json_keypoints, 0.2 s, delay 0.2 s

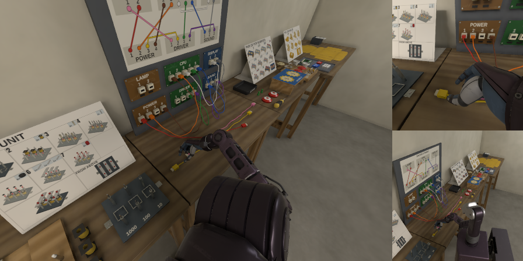R 338 -433 914, 30 59 -75, 90 -44 2, 17, tips 13 19 105, 13 60 105, 6 36 62, -8 34 56, -18 33 50. Base. Head -63 43. Camera 87 -77 1478, 34 -65 -68, -89 -46 0
{"arm": {"points": [301.7, -503.2, 1003.9, 321.4, -424.8, 913.4, 354.6, -441.1, 914.0], "thumb": [12.8, 18.6, 104.8], "index": [12.7, 60.1, 105.3], "middle": [5.6, 36.1, 61.9], "ring": [-8.4, 34.0, 55.7], "little": [-18.1, 33.1, 50.2]}, "base": [0.0, 0.0, 0.000], "head": [-1.092, 0.752]}

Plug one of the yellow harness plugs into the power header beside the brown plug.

{"arm": {"points": [322.5, -483.0, 982.0, 336.6, -403.9, 890.9, 371.2, -417.2, 892.3], "thumb": [13.0, 18.6, 104.9], "index": [12.7, 60.8, 105.2], "middle": [5.6, 36.2, 62.0], "little": [-17.9, 33.1, 50.3]}, "base": [-0.1, -0.1, 0.000]}
